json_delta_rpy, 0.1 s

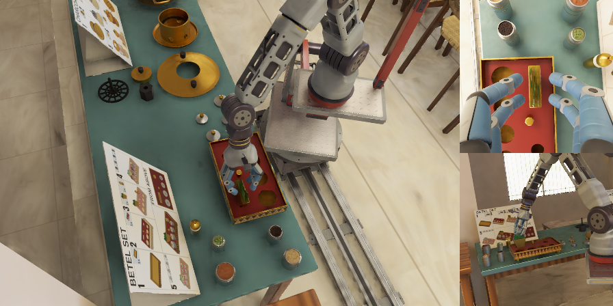R 797 -267 139, 35 15 -93, 43 -90 1, 38, tips 18 -27 146, 18 27 146, -18 27 147, -18 -27 147. Base. Camera 1305 -248 1105, -53 -6 -84, -17 99 3

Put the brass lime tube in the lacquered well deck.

{"arm": {"position": {"x": 7.4, "y": -7.3, "z": 11.2}, "rotation": {"roll": 0.0, "pitch": 0.0, "yaw": -3.6}, "grip": 0.36, "thumb": {"thumb_x": 0.0, "thumb_y": -3.0, "thumb_z": 0.0}, "index": {"index_x": 0.0, "index_y": 4.0, "index_z": 0.0}, "middle": {"middle_x": 0.0, "middle_y": 3.0, "middle_z": 0.0}, "ring": {"ring_x": 0.0, "ring_y": -4.0, "ring_z": 0.0}}}
